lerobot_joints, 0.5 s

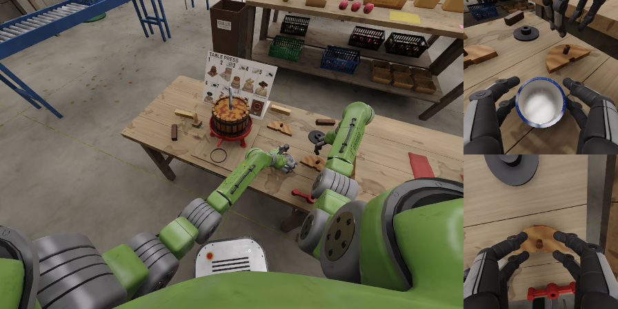R joints 37 16 43 46 48 -131 140, 491 -507 85, 0 0 -100, -63 -77 0, 41, tips 18 -28 147, 18 29 147, -18 29 147, -18 -29 147. L joints -44 14 29 44 44 -48 62, 495 -331 52, 27 -75 -60, -94 -34 0, 69, tips 18 43 146, 18 -42 147, -18 -44 147, -18 44 147. Torso joints 653. Base. Camera 103 -10 766, 53 -6 -84, -11 -99 0
{"right_j1.pos": 36.9, "right_j2.pos": 15.6, "right_j3.pos": 42.6, "right_j4.pos": 45.9, "right_j5.pos": 47.6, "right_j6.pos": -131.1, "right_j7.pos": 140.2, "right_grip.pos": 33, "right_thumb_x.pos": 18.4, "right_thumb_y.pos": -28.4, "right_thumb_z.pos": 146.7, "right_index_x.pos": 18.4, "right_index_y.pos": 28.6, "right_index_z.pos": 146.8, "right_middle_x.pos": -18.4, "right_middle_y.pos": 28.6, "right_middle_z.pos": 146.8, "right_ring_x.pos": -18.4, "right_ring_y.pos": -28.5, "right_ring_z.pos": 146.8, "left_j1.pos": -44.5, "left_j2.pos": 13.7, "left_j3.pos": 29.0, "left_j4.pos": 44.2, "left_j5.pos": 44.1, "left_j6.pos": -48.0, "left_j7.pos": 61.6, "left_grip.pos": 55, "left_thumb_x.pos": 18.4, "left_thumb_y.pos": 42.9, "left_thumb_z.pos": 146.5, "left_index_x.pos": 18.4, "left_index_y.pos": -42.0, "left_index_z.pos": 146.9, "left_middle_x.pos": -18.4, "left_middle_y.pos": -43.8, "left_middle_z.pos": 146.9, "left_ring_x.pos": -18.4, "left_ring_y.pos": 44.2, "left_ring_z.pos": 146.9, "t1.pos": 652.9, "forward.pos": 0.0, "left.pos": 0.0, "turn_left.pos": 0.0}

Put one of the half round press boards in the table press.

{"right_j1.pos": 36.9, "right_j2.pos": 15.6, "right_j3.pos": 42.6, "right_j4.pos": 45.9, "right_j5.pos": 47.6, "right_j6.pos": -131.1, "right_j7.pos": 140.2, "right_grip.pos": 33, "right_thumb_x.pos": 18.4, "right_thumb_y.pos": -28.5, "right_thumb_z.pos": 146.8, "right_index_x.pos": 18.4, "right_index_y.pos": 28.8, "right_index_z.pos": 147.1, "right_middle_x.pos": -18.4, "right_middle_y.pos": 28.8, "right_middle_z.pos": 147.1, "right_ring_x.pos": -18.4, "right_ring_y.pos": -28.8, "right_ring_z.pos": 147.1, "left_j1.pos": -44.6, "left_j2.pos": 13.6, "left_j3.pos": 29.2, "left_j4.pos": 44.3, "left_j5.pos": 44.0, "left_j6.pos": -48.2, "left_j7.pos": 61.8, "left_grip.pos": 40, "left_thumb_x.pos": 18.4, "left_thumb_y.pos": 37.5, "left_thumb_z.pos": 146.5, "left_index_x.pos": 18.4, "left_index_y.pos": -27.6, "left_index_z.pos": 145.9, "left_middle_x.pos": -18.4, "left_middle_y.pos": -30.3, "left_middle_z.pos": 145.9, "left_ring_x.pos": -18.4, "left_ring_y.pos": 30.3, "left_ring_z.pos": 145.9, "t1.pos": 652.9, "forward.pos": 0.1, "left.pos": 0.2, "turn_left.pos": 0.0}
